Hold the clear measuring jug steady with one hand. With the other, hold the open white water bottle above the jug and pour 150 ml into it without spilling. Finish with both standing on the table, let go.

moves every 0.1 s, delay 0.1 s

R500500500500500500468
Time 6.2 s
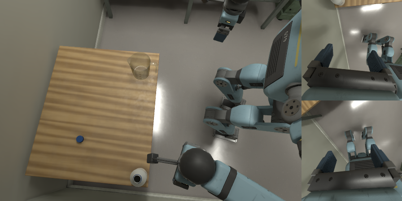C573 R568661372500600500534500594094e596637465 L524659246500600500534500594094e611627199

R498502500 L498503500498500502500
R496506500500499502500e502495500 L496508500496499504500
R491513501501499504500e505489501 L492517501492496508500
R485519501502499505500e503494501 L488527501487494513500
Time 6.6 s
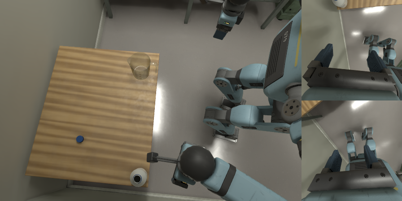C573 R566664372497600501533500594062e597635466 L522663246493600493531508595094e611626199

R479527502502498507500e498505500 L487537502484492517500
R475533502502497508500e495512500 L487544503483489520500
R473536502502497509500e494514499 L491547505484488522500
R473536501502497510500e494514498 L496549505486488522500
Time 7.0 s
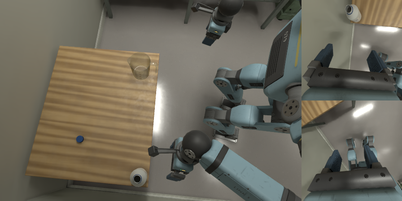C573 R555677373486599504529501596062e595638465 L517681247469589466509538592094e609622202

R474535501502497510500e495514499 L500549505489488522500
R473535501502497510500 L503549506492488522500
R473536502502497510500 L506549505495489521500
R473536502502497510500 L508549504497490521500
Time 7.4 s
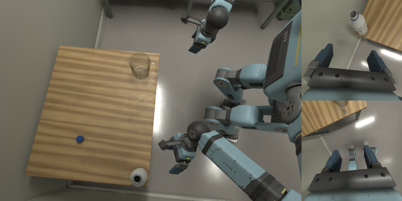C573 R543693374471596506525502597062e593645464 L518703249451570448479548585094e598626204

R474536502502497510500 L509549503500492522500
R474536501502497510500 L509549501503495522500
R474536501502497510500 L506549498505499522500
R475536501502497509500 L502549494506502523500e501556485
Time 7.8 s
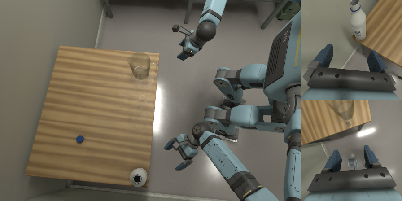C573 R532709374457590507520502598062e590653462 L522725250435553445458535584094e591648199

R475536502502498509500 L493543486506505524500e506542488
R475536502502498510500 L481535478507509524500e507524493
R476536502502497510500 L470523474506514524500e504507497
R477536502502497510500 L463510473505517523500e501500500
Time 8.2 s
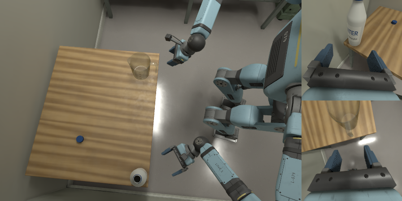C573 R521725375444583508516501599062e588661459 L515740241414530459460511591094e593661195

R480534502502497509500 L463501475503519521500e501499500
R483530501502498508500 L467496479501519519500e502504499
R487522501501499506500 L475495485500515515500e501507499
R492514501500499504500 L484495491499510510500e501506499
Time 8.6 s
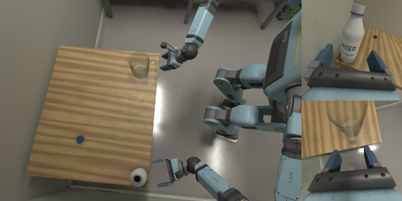C573 R513738376435575508512500599062e586669456 L501740232401505484484500599094e594662195

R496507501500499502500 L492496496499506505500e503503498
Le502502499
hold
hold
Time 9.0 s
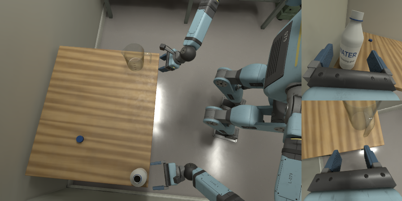C573 R512740376433574508512500599062e586670456 L499740231401500489489500599094e595663194

hold
L500500500
R500500501
R497500506
R493500512500498500500
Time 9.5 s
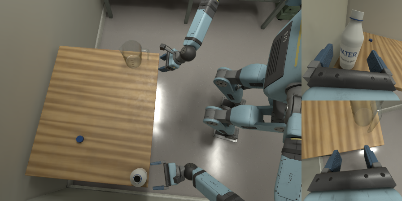C573 R512740376434574508511500599062e586670456 L499740231401500489489500599094e595663194

R488500523500497500500
R483500533500496500500
R480500538500495500500
R481500537500495500500
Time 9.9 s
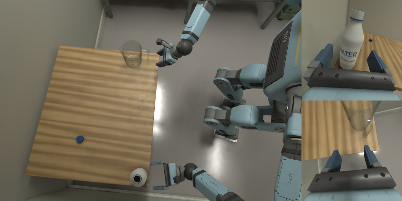C573 R506740388433574504507500600062e589670464 L499740231401500489489500599094e595663194

R485499528500496500500
R490499519
R496500509500499500500
hold
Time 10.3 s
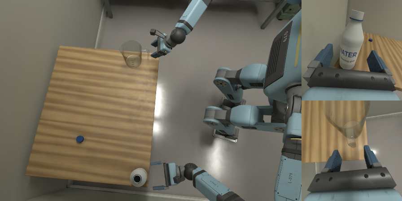C573 R500740398433574501502500600062e592669469 L499740231401500489489500599094e595663194

hold
hold
hold
R495505499 L492499499
R489510499500499500492 L483499498
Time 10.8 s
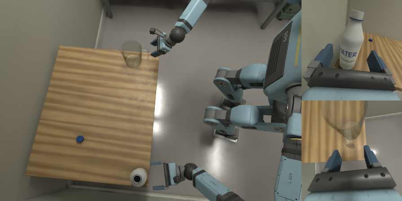C573 R500740399433574501501500600062e591670469 L499740231401500489489500599094e595665194

R483517499 L473499497
R479521499500500500492 L467499496
R481520499500500500492 L469500496
R485516500500500500492 L476500497500500500492
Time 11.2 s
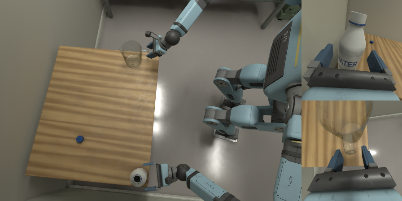C573 R492748398433575500501500600046e589676463 L486739230401500489489500599094e602683192

R490511501500500500492 L483499499
R494508501500500500492 L488499500
R497503500500500501492 L494500500500500500492
R499501499500500501492
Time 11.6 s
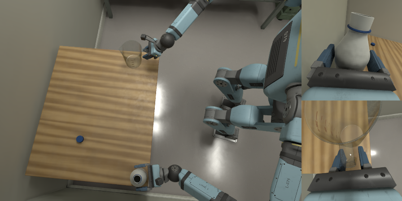C573 R488752398433575500501500600030e588679460 L479739229401500489489500599079e603692193

R500500500500500500492 L501499500500500500492
R500500500500500500492 L500499500
R500500501500500500492 L500499500500500500492
hold
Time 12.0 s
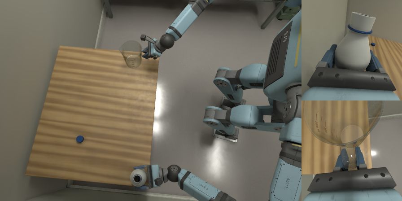C573 R488752398433574500501500600022e588679460 L479739229401500489489500599074e603692193

L500499500500500500492
L500495501
L499489504
L497481512
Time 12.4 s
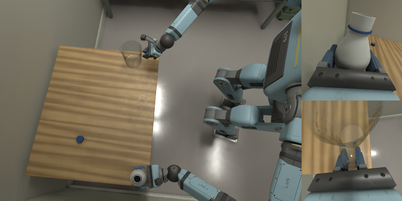C573 R488752398433574500500500600022e588679460 L479738229401501489489500599073e603690192

L495477521499501501500
L493480533496503500500
L491486542494505500500
L490491546493507500500
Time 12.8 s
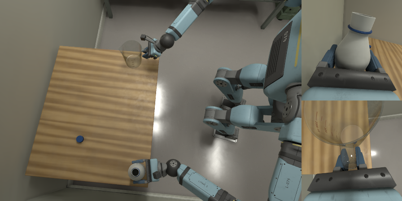C573 R488752398433574500500500600022e588679460 L477730240400501492492504600073e601696195

L490494547492508500500
L491496548491509500500
L491498548491510500500e485521515
L491500548490511501500e483518516
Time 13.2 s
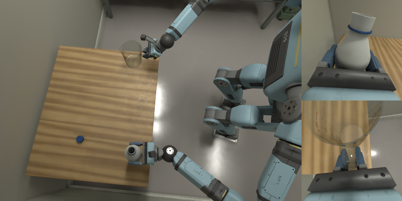C573 R488752398433574500501500600022e588679460 L472728261400500504504516599073e596709201

L491500547490511501500
L491501547490510501500
L491501547490510502500
L492502547489510502500
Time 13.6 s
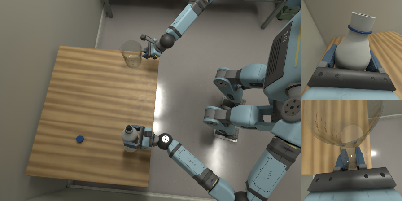C573 R488752398433574500501500600022e588679460 L468728282402500519518531593073e588717210

L492502546489510503500e478509520
L491502547489510503500e478507521
L491502547489509503500e477507523
L492502546489509504500e478506524
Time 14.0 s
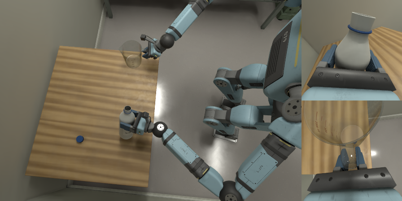C573 R488752398433574500501500600022e588679460 L463729303406500534530546584073e578721220

L492503546489509504500e478504524
L491502547489508505500e477503526
L491502547489508505500e477502527
L492502546488508506500e477500528
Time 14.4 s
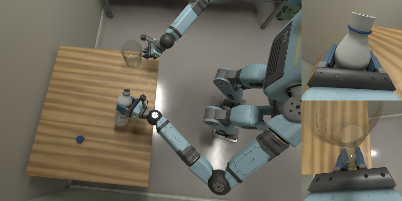C573 R488752398433574500501500600022e588679460 L459730324411499545536561571073e568724231

L492502545488507506500e477498529
L491501545488506507500e478498530
L491501546488506507500e478497532
L491501546488505507500e479496533
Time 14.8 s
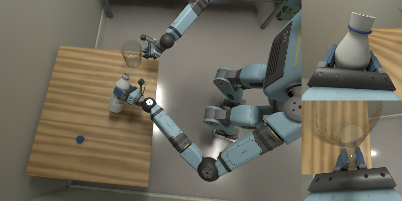C573 R488752398433574500501500600022e588679460 L455731344416499555536575555073e558724245

L491500545488504508500e480494535
L491500545488503508500e481493536
L491499544489502508500e482493537
L492499539490502508500e485493534
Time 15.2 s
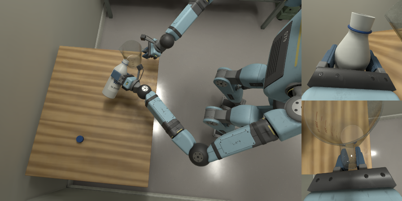C573 R488752398433574500500500600022e588679460 L451731364420500560529587539073e550722261

L493499533490501507500e488492529
L495500523493500505500e491493521
L497500515495500503500e494495513
L499499506497500502500e497497506
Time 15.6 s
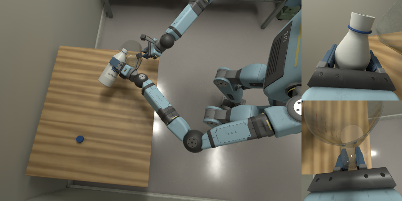C573 R488752398433574500500500600022e588679460 L448731377421500561522593529073e546719271

L500499501
hold
hold
L500499500499500501500
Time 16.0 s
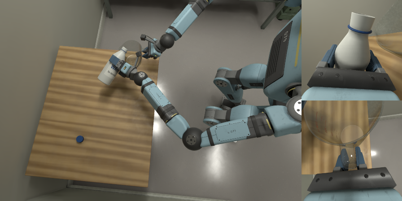C573 R488752398433574500500500600022e588679460 L448731378421500561521594528073e546719272

hold
hold
hold
hold
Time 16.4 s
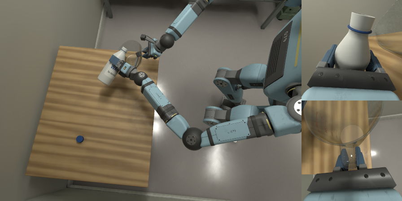C573 R488752398433574500500500600022e588679460 L448731378421500561521594527073e546719272

L500499500498500502500
L500499500497500503500
L500498500496500503500
L500498499495500503500
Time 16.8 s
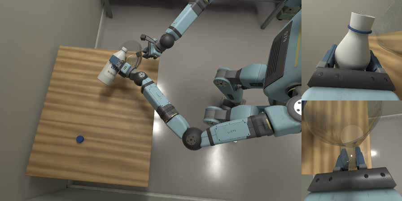C573 R488752398433574500501500600022e588679460 L448731378421500561519595525073e546719272

L500498499495500504500
L500497500495500504500
L500497500495500504500
L500497500495500504500
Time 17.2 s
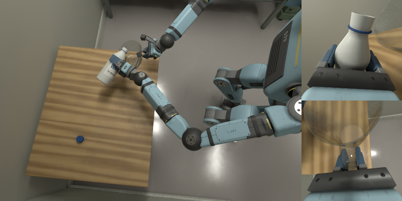C573 R488752398433574500501500600022e588679460 L448730378421500561515597519073e545717271

L501498500496500503500
L501497500497500503500
L500498500497500503500
L500498501
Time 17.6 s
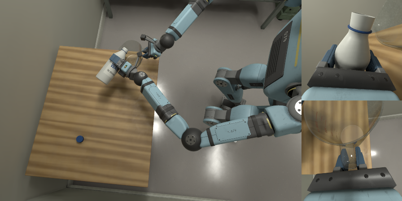C573 R488752398433574500501500600022e588679460 L448730378421500561510599514073e545716271

L500498501498500502500
L501498500498500502500
L501498500498500501500
L500498500498500501500
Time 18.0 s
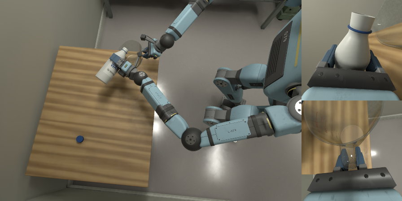C573 R488752398433574500501500600022e588679460 L448729378421500561509599511073e544715271

hold
hold
hold
hold
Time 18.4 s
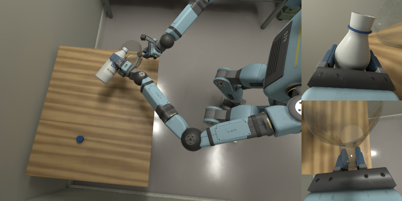C573 R488752398433574500501500600022e588679460 L448729378421500561508599510073e544714271

hold
hold
hold
L501498500499500501500
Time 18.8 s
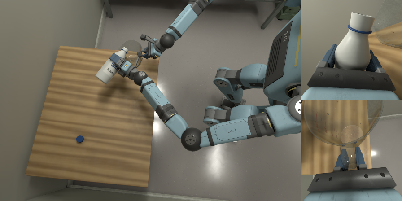C573 R488752398433574500501500600022e588679460 L448729378421500561508599510073e544714271

hold
L500498500499500502500
L500498500498500502500
hold
